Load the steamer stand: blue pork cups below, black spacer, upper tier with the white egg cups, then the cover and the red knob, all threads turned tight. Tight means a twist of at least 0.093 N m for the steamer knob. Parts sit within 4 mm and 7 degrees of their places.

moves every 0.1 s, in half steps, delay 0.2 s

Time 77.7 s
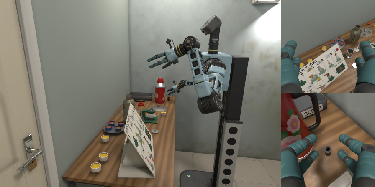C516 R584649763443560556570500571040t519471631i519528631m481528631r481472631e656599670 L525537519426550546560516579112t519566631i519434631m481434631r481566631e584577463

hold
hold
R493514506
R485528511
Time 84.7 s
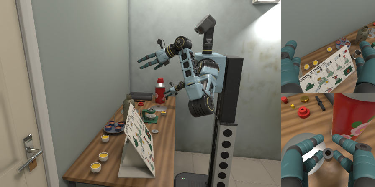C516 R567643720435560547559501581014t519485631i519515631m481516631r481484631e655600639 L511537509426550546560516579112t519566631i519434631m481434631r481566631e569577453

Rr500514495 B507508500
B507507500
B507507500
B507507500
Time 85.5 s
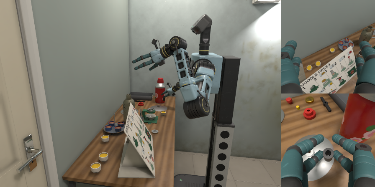C516 R561643715435560547559501581014t519485631i519515631m481516631r481484631e649600634 L504537504426550546560516579112t519566631i519434631m481434631r481566631e563577449

hold
hold
B501501500
Rm500485494r500515494 B502502500
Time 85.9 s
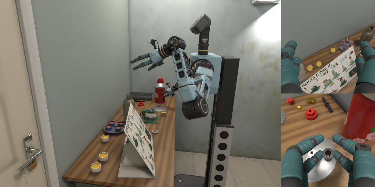C516 R559643714435560547559501581014t519485631i519515631m481516631r481484631e648600634 L503537504426550546560516579112t519566631i519434631m481434631r481566631e562577448

B504504500
B505505500
B506506500
B506506501
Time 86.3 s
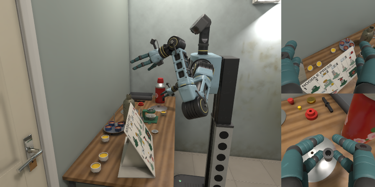C516 R559643714435560547559501581014t519485631i519515631m481516631r481484631e646600633 L502537503426550546560516579112t519566631i519434631m481434631r481566631e560577447

B507507501
B507507500
Rm500484494r500516493 B507508500
B507508500
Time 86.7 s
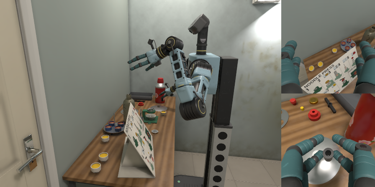C516 R555643711435560547559501581014t519485631i519515631m481516631r481484631e643600631 L499537501426550546560516579112t519566631i519434631m481434631r481566631e557577445

B508508500
B507507500
B507506500
B506506500
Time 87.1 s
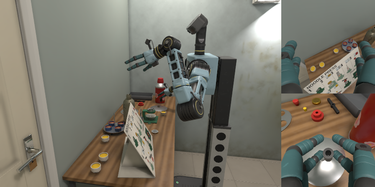C516 R552643709435560547559501581014t519485631i519515631m481516631r481485631e639600628 L496537498426550546560516579112t519566631i519434631m481434631r481566631e554577442

B505505500
Rm500483494 B503504500
B503503500
Rr500516493
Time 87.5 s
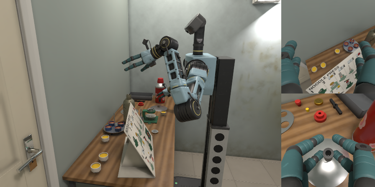C516 R549643707435560547559501581014t519485631i519515631m481516631r481485631e637600627 L493537497426550546560516579112t519566631i519434631m481434631r481566631e552577441

Rm500483493
B501501500
B502502500
B503503500
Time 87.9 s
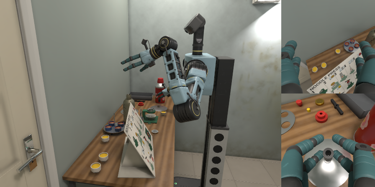C516 R548643706435560547559501581014t519485631i519515631m481516632r481485631e636600626 L492537496426550546560516579112t519566631i519434631m481434631r481566631e551577440

B504504500
B506506500
B507507500
Rm500482492 B507507500
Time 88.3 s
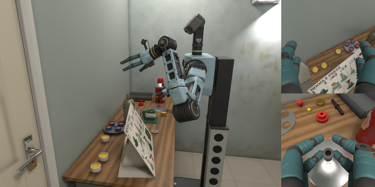C516 R547643705435560547559501581014t519485631i519515631m481516631r481484631e635600625 L491537495426550546560516579112t519566631i519434631m481434631r481566631e549577439

Rr500517492 B507507500
B507508500
B508508500
B507508501
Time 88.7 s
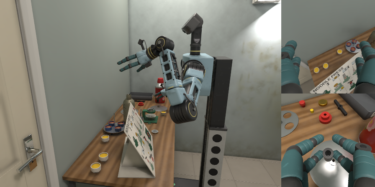C516 R543643703435560547559501581014t519485631i519515631m481515631r481484631e631600622 L487537492426550546560516579112t519566631i519434631m481434631r481566631e545577436

B507507501
B506507500
Rr500518492 B506506500
B505505500
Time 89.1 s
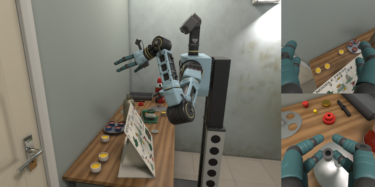C516 R539643700435560547559501581014t519485631i519515631m481515631r481484631e628600620 L484537489426550546559516579112t519566631i519434631m481434631r481566631e542577434

B504503500
B503502500
Rr500519492
hold
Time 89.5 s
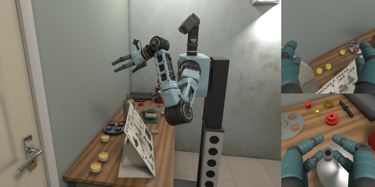C516 R537643699435560547559501581014t519485631i519515631m481515631r481484631e626600619 L481537488426550546560516579112t519566631i519434631m481434631r481566631e540577433

B501501500
B502503500
B503504500
B505505500
